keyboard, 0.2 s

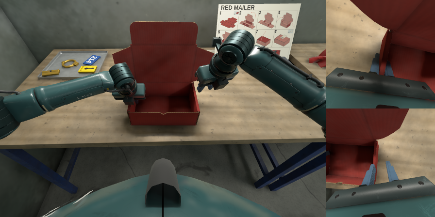R 150 358 426, -8 91 42, 96 -5 29, 30. L -122 458 459, -1 90 43, 100 1 0, 9. Base. Head 0 48. Camera 1266, 0 74 67, 100 0 0

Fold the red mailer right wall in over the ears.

L> x9 B 15 24 -1.3
